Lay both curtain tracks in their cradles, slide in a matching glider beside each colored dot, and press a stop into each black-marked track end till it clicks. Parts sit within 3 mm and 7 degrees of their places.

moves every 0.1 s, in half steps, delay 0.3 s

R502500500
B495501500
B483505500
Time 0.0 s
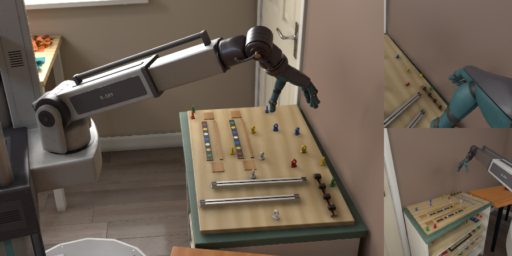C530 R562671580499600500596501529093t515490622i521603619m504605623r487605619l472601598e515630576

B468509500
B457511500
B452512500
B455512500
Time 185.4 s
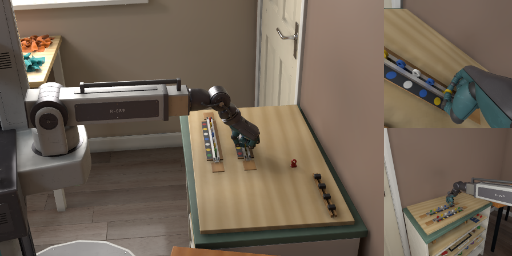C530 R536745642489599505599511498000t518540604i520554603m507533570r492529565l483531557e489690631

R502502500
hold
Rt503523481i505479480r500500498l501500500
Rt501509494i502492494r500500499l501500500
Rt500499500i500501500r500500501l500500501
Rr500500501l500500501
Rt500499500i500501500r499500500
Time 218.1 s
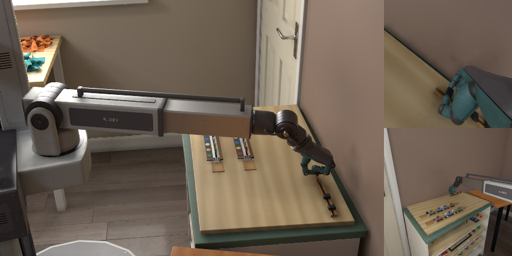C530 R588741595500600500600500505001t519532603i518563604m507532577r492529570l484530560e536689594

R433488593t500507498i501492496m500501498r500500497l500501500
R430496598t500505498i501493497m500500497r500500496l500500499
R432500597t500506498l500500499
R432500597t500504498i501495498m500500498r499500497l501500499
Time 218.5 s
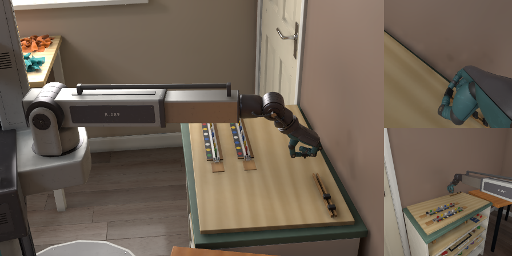C530 R578733609500600500600500505002t518531603i518563605m507532574r492529568l483531559e526683606

R432500597t500502499i501496499m500500499l501500500
R432500597m500500502r499500500l501500502
R432502595t499501499i500497498m500500505r500501502l501500504
R433502595t499500499i500497498m500501506r500501503l500500505
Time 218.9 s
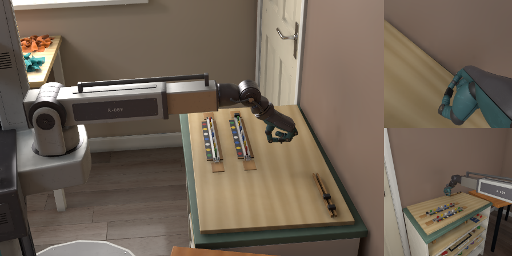C530 R563732631501600500600499505001t518532604i518563605m507532571r492529565l483531558e510682624

R433500595502500502500m500501506r500501504l500500506
R432500597m500501505r500500504l500501505
R432502597m500501504l500501504
R432504595
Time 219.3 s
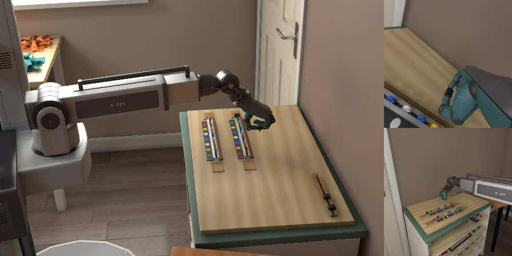C530 R547732652501600500600499505002t518531604i518564605m507533575r492530568l483531560e495682642

R433506595502498502500t500502499i501496498m500501500l501500501
R433510595m500500499r500500498l501500500
R435512593m500500498r500500497l501500499
R442514582
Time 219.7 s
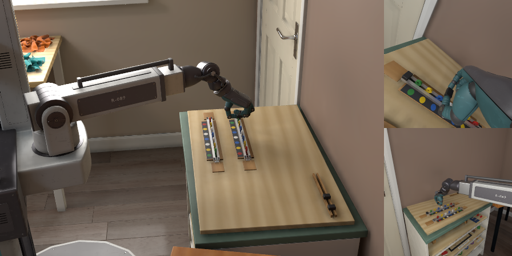C530 R532733674501600500600499505003t518531604i518563605m507534580r492530572l482531565e481683659

R452514569t499501500i500497499
R466510549502500504500t499500500m500500501r499500500l501500501
R481506529m500500502r499500501l500500502
R493502511t500500499m499500503r499500502l500500503
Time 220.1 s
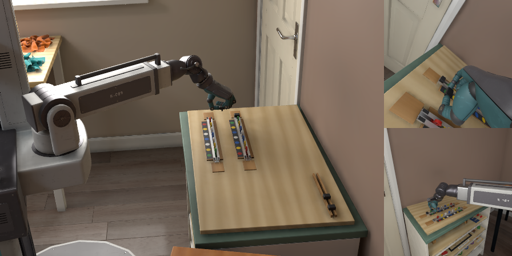C530 R517735694501600500600499505002t518531604i518563605m507534579r492530571l483531564e469685674

hold
R502500498500500500500i500498499m500501502r500501501l501501502
Rl501501502
Rt500501500i500497499l501500501
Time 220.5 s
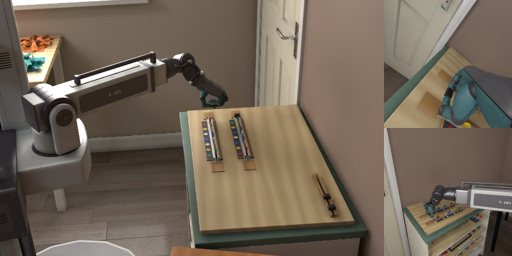C530 R512737702499600501600501505003t517531604i518563605m507534580r492530572l482531565e465686680

Rt500502499i501496498m500500499r500499498l501500499
Rm500499497r500499496l501500498
Rm500499497l501500498
R504500498t500501499i500497499
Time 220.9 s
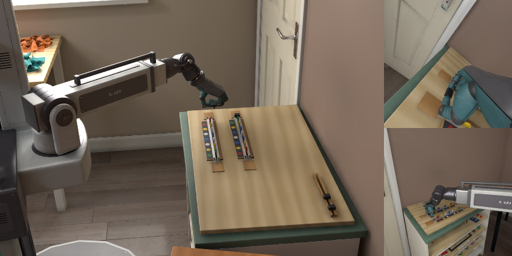C530 R512737702500600501600500505003t518531604i518563605m507535582r492531574l482531567e465686680

Rr500500499l501500501
Rt500500499m500500501r500500501
R502500498m500501502l500500502
Rm500501503r500500501l500501502
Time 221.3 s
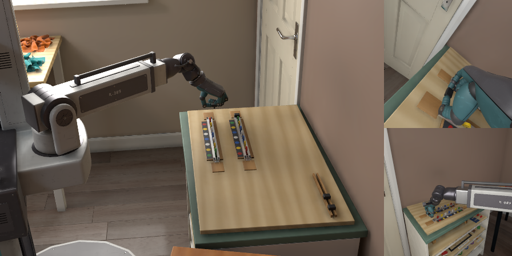C530 R512737702500600501600500505002t518531604i518563605m507534579r492530571l483531564e465686680

Rl500501502 B497498500
Rt500501500m500500501 B488493500
Rt500502500m500500499r500500498l501500500 B480488500
Ri501496498m500499498l501500499 B481488500
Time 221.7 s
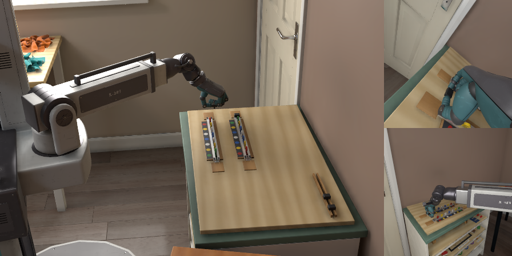C530 R512737701500600501600500505003t518531603i518563605m507534581r492530573l482531565e465686680

Rt500501499i501497498 B490493500
hold
Ri500498499m500500501r499500500l501500501
Rt499500500
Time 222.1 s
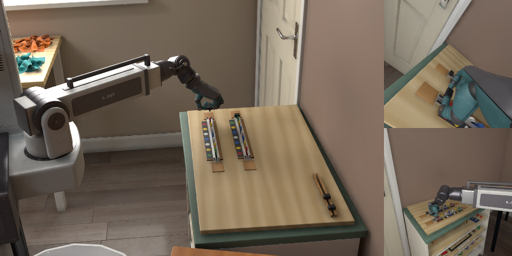C530 R506736695500600501600500505003t518531604i518563605m507534581r492530573l482531565e460686674

Rt499501500i500497499
Rr500500499
Rt500502499i501496499m500500499r500500498l501500499
Rt500501499
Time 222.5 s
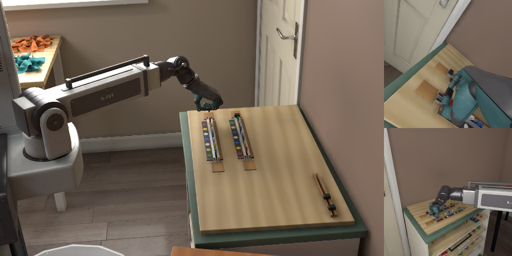C530 R506737695499600501600500505003t518531604i518563605m507534581r492530573l482531565e460686674

Ri500497499l501500500
Rt500500499
Rm499501501r500500501l501500502
R502506500m499501502
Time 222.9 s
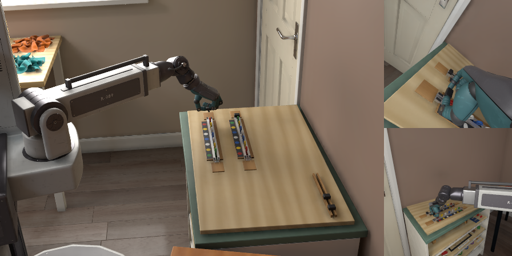C530 R506737695500600501600500505002t517531604i518563605m507534580r492530572l482531565e460686674

R504516501i501498499r500500501l500501502
R504524501m500501502r500500501l500501502
R502526500
R502518498
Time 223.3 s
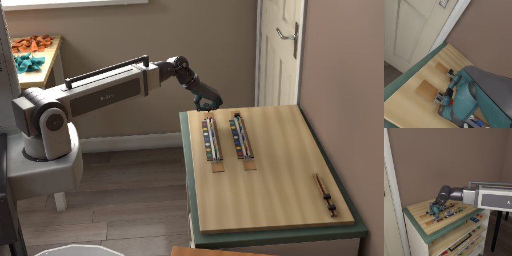C530 R506737695499600501600500505003t517530604i518563605m506534581r492530573l483531566e460686674

hold
hold
Rl501500500
Rm500499500r500500499
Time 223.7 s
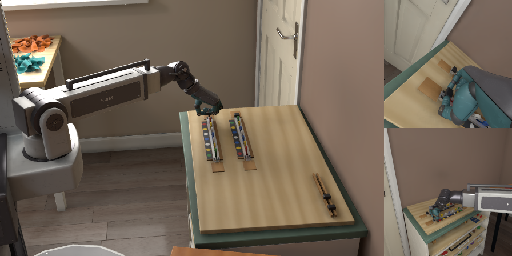C530 R506742695499600501600501505004t517530604i519563605m506535583r492530575l482532567e460690674

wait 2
R502506500502500500500
R502512500
R502516500504500499500
R502516500i500498499
R502508498502500500500i500499500
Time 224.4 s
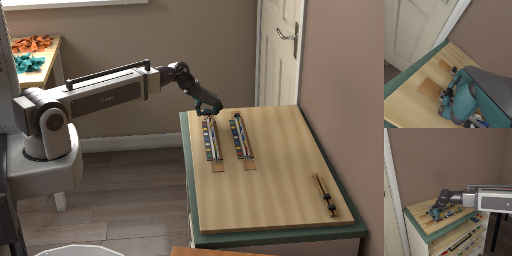C530 R507743695500600501600500505003t517530604i519563605m506534583r492530574l482531567e460690674

R502502498t500499500i500501500
hold
Rt500498500i500501500
Ri500501500
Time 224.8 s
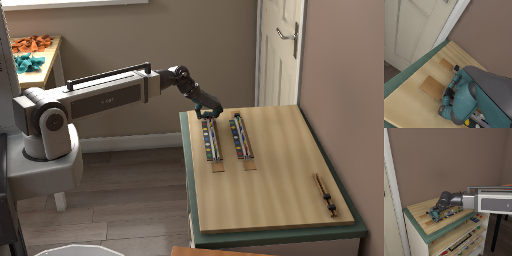C530 R507745696500600503600500505003t517530604i519563605m506534583r492530574l482531567e460693673

Rt500497500i500503500
Rt499496500i499506500m500501501r500500501l500500501
Rt500497500m500501503r500501502l500501502
Rm500501503r499501503
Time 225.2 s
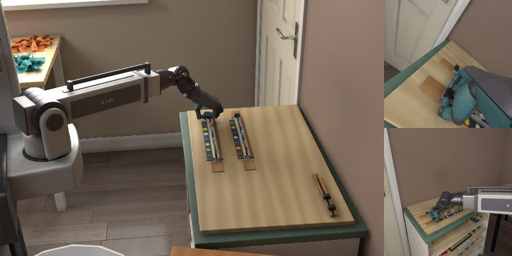C530 R507746696500600503600500505006t517529604i519565606m506534583r492530574l482531567e460693673

R502498500l500501502
R502494500m500501501l500500502
R502488498m500501501
R500482498
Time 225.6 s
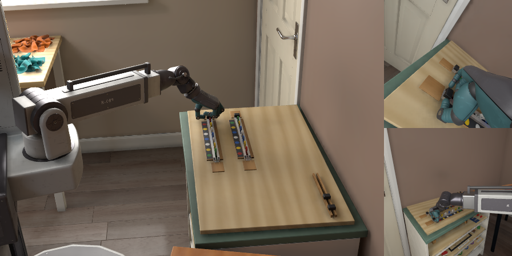C530 R507745696500600503600500505013t517525604i518570606m506535585r492531576l482532568e460693673

R496480499l500500501
R485486496
R477492495
R477496497
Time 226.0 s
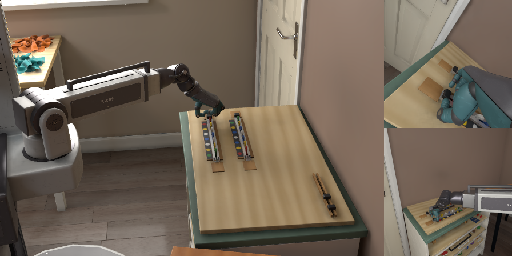C530 R507743695500600503600500505014t518525604i518571606m506536586r491531578l482532570e460691673

R485500496
R494500497
hold
R502500500
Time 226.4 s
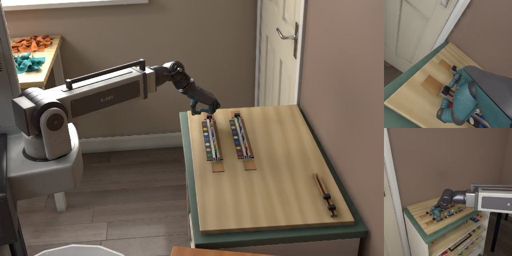C530 R502741695500600503600499505014t518525604i518571606m506536586r491531578l481532570e455689672

hold
hold
R502508498
R502516498
R502520500
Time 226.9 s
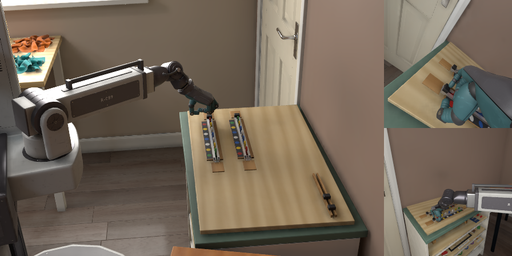C530 R501741695500600503600500505014t518525604i518571606m506536586r491531578l481532570e455689672

R502526500i499500500
R500530498
R500532498i499501504
R498530498i499502506
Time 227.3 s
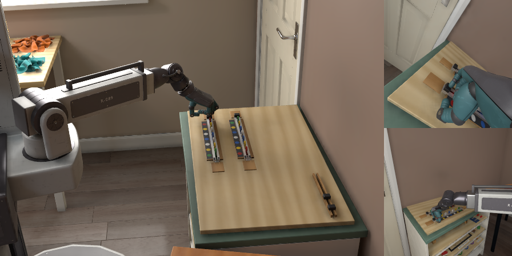C530 R501743695501600504600499505013t518525604i518570604m506536586r491531578l481532570e455691672

R496526499i498503508
R496514499i498504509
R496502499i498504510
R498492498i498505509
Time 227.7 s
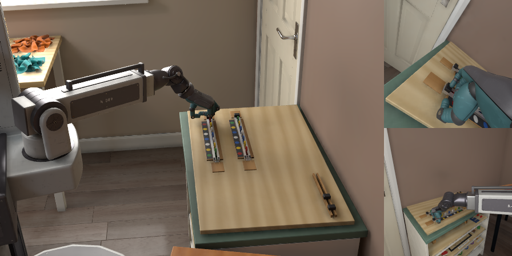C530 R502744695502600504600497505012t517525604i518568599m506536586r491531578l481532570e455692672

R500486498
R500490498
Ri500501500
Ri501498496
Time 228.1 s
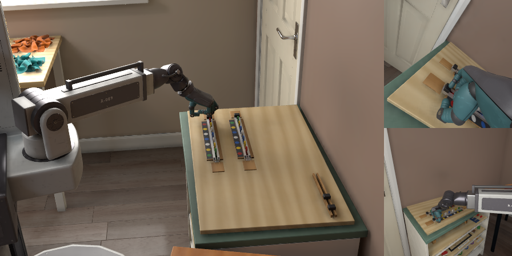C530 R501742695501600504600498505013t517525604i517570607m506536586r491531578l481532570e454690672

hold
Ri501498497
hold
hold
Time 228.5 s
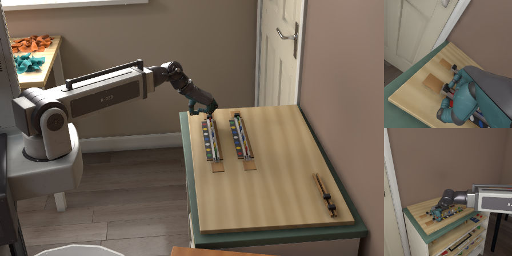C530 R501741695500600503600500505014t517525604i517572609m506536586r491531578l481532570e454689672

R502490500
R503480496
R512478484
R522480469
R539484445
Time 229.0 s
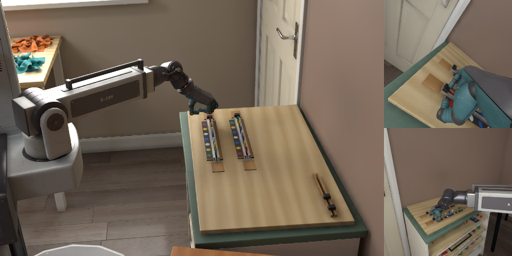C530 R501740695500600503600500505014t517525604i518570606m506536586r491531578l481532570e454688672

R553488425
R561494412
R567498405
R568498403498500498500
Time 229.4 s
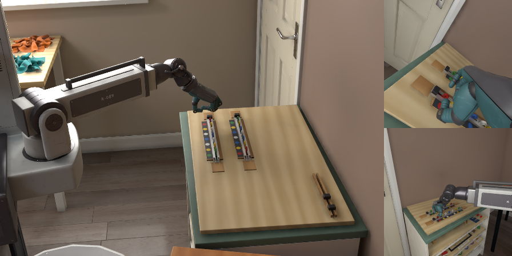C530 R506735688500600503600500505014t517525604i518570606m506536586r491531578l481532570e458685666

R568500403
R568500403
R569500405498500500500
R569500405
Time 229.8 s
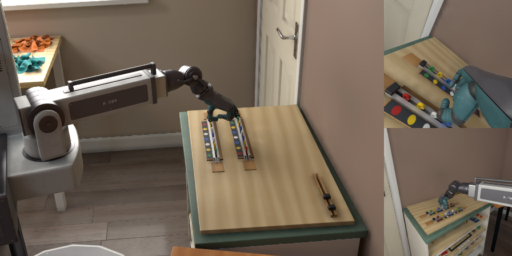C530 R520734668500600503600500506014t517525604i518570606m506536586r491531578l481532570e470684650

R566500403
R566500403498502498500
R566500403
R567502405
